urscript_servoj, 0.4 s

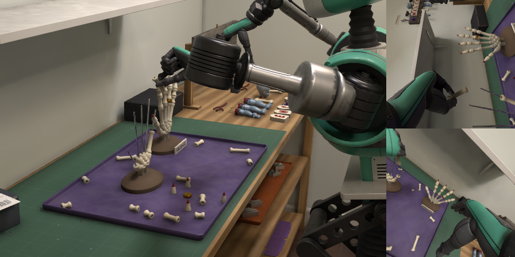R joints 66 76 -24 125 76 -93 40, 461 -300 299, 0 0 -100, 100 0 0, 96, tips 15 -12 123, 21 106 124, 4 106 125, -13 107 122, -28 104 102. L joints 118 27 -103 115 23 -69 42, 586 -24 281, 79 31 -53, -52 80 -30, 0, tips 15 -35 124, 16 -56 125, 6 -45 63, -10 -43 56, -22 -42 51. Torso joints 194. Base. Camera -6 1385 644, 31 -90 -31, -94 -34 3
servoj([1.1530, 1.3317, -0.4266, 2.1781, 1.3301, -1.6206, 0.6898]) # right
rq_move(0) # right
set_thumb([0.015, -0.012, 0.123]) # right
set_index([0.021, 0.106, 0.124]) # right
set_middle([0.004, 0.106, 0.125]) # right
set_ring([-0.013, 0.107, 0.122]) # right
set_little([-0.028, 0.104, 0.102]) # right
servoj([2.0520, 0.4674, -1.7942, 2.0020, 0.3991, -1.2100, 0.7264]) # left
rq_move(254) # left
set_thumb([0.015, -0.035, 0.124]) # left
set_index([0.016, -0.056, 0.125]) # left
set_middle([0.006, -0.045, 0.063]) # left
set_ring([-0.010, -0.043, 0.056]) # left
set_little([-0.022, -0.042, 0.051]) # left
set_torso([0.194])
set_base([0.000, 0.000, 0.0000])

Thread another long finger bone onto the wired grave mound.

servoj([1.1551, 1.3311, -0.4260, 2.1782, 1.3302, -1.6228, 0.6896]) # right
servoj([2.1029, 0.5716, -1.9002, 2.0591, 0.2291, -1.0211, 0.5536]) # left
rq_move(255) # left
set_thumb([0.016, -0.043, 0.122]) # left
set_index([0.017, -0.049, 0.123]) # left
set_ring([-0.011, -0.043, 0.056]) # left
